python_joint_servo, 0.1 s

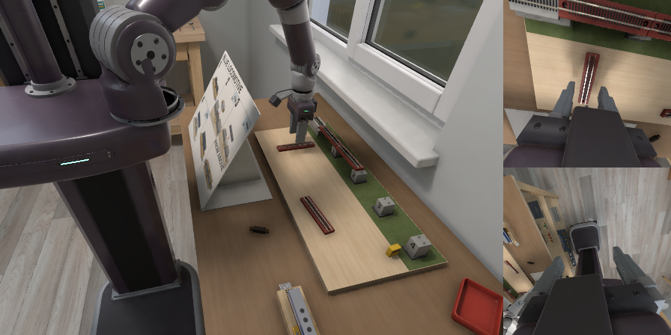R joints -23 2 8 115 0 55 23, 342 -67 385, 0 0 -100, 0 -100 0, 94. L joints 119 58 19 77 1 27 -30, -155 585 64, 1 0 -100, 100 0 1, 46. Torso joints 802. Base. Camera 575 257 576, -75 19 -64, 24 97 1
right.servo_j([-0.402, 0.028, 0.144, 2.010, 0.001, 0.960, 0.402])
right.gripper.move(0.094)
left.servo_j([2.074, 1.004, 0.330, 1.339, 0.019, 0.471, -0.523])
left.gripper.move(0.046)
torso.move(0.802)
base.move(0.000, 0.000, 0.000)

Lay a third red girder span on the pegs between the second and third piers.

left.servo_j([2.072, 1.038, 0.331, 1.314, 0.019, 0.460, -0.521])
